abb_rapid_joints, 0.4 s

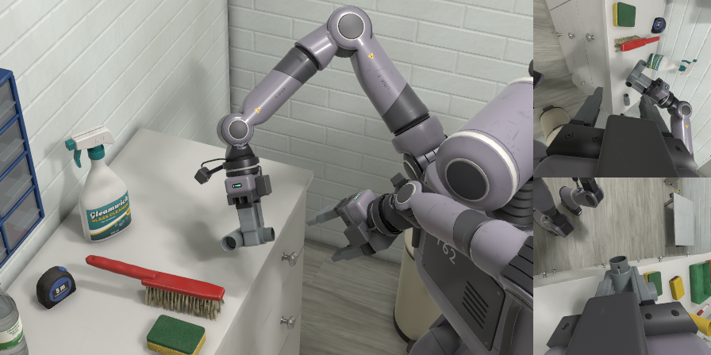R joints -19 132 3 106 -11 56 29, 404 -290 136, 7 60 -80, 56 64 53, 32. L joints 145 2 -103 111 -87 38 -24, 325 -149 235, 45 -58 -69, 35 -59 72, 67. Torso joints 258. Camera 869 820 1325, -31 -69 -65, -92 40 0
T_ROB_R: MoveAbsJ [-18.7,132.2,3.0,106.3,-10.8,55.8,28.9], vmax, fine, tool0;
T_ROB_R: g_MoveTo 31.6;
T_ROB_L: MoveAbsJ [144.9,1.8,-103.3,111.5,-86.6,37.6,-24.1], vmax, fine, tool0;
T_ROB_L: g_MoveTo 67.0;
Set_torso [257.5];

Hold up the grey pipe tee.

T_ROB_R: MoveAbsJ [-18.4,134.0,2.7,109.0,-2.1,53.6,41.1], vmax, fine, tool0;
T_ROB_R: g_MoveTo 21.6;
T_ROB_L: MoveAbsJ [146.5,-1.6,-106.6,113.0,-101.3,32.9,-4.7], vmax, fine, tool0;
T_ROB_L: g_MoveTo 60.0;
